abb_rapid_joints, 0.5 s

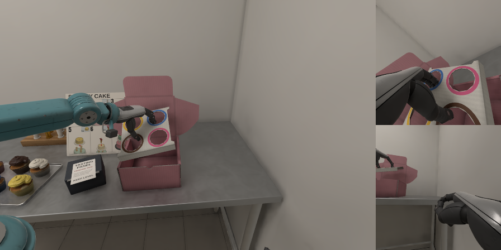R joints 12 22 -44 100 60 -6 -1, 431 34 813, 19 81 -55, 84 15 52, 0, tips 33 78 95, 29 110 121, 5 40 64. L joints 74 107 -69 113 75 -25 19, 473 523 1061, 41 6 -91, -91 2 -41, 59, tips 16 -8 125, 21 -82 125, 4 -81 125. Torso joints 284. Base. Head 39 28. Camera 148 58 1368, 69 56 -46, 63 -77 0
T_ROB_R: MoveAbsJ [11.6,22.2,-43.8,100.4,60.4,-5.9,-1.2], vmax, fine, tool0;
T_ROB_R: g_MoveTo 0.0;
T_ROB_R: Set_thumb [32.8,77.8,94.8];
T_ROB_R: Set_index [28.9,109.6,121.2];
T_ROB_R: Set_middle [5.4,39.8,64.2];
T_ROB_L: MoveAbsJ [74.2,107.1,-69.3,113.5,75.4,-25.2,18.6], vmax, fine, tool0;
T_ROB_L: g_MoveTo 58.6;
T_ROB_L: Set_thumb [15.5,-8.0,124.7];
T_ROB_L: Set_index [21.3,-82.1,125.5];
T_ROB_L: Set_middle [4.2,-81.1,125.2];
Set_torso [284.1];
Set_base [0.0,0.0,0.0];
Set_head [39.3,27.7];

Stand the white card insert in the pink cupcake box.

T_ROB_R: Set_thumb [32.7,77.9,95.3];
T_ROB_R: Set_index [29.2,110.1,120.9];
T_ROB_R: Set_middle [5.3,39.9,64.1];
T_ROB_L: MoveAbsJ [72.0,106.4,-76.3,110.4,75.2,-14.2,17.7], vmax, fine, tool0;
T_ROB_L: g_MoveTo 43.9;
T_ROB_L: Set_thumb [15.9,-15.3,124.7];
T_ROB_L: Set_index [21.1,-77.1,125.3];
T_ROB_L: Set_middle [4.2,-80.6,124.9];
Set_base [0.0,0.1,0.0];
